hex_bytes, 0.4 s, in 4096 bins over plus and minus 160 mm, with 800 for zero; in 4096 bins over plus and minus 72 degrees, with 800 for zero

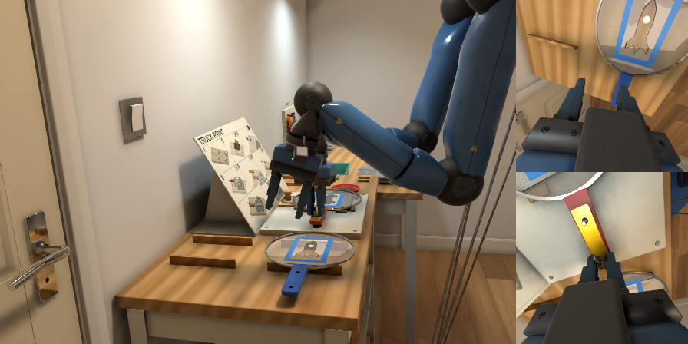R 126 380 1144, 0 100 0, 90 0 -44, 18. L 37 292 913, -29 96 3, 92 29 -28, 54. Base. Camera 443, -1 23 97, 100 6 0

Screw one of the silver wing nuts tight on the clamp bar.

80380180C7FE7F580488E8008008008008008006DF800800800
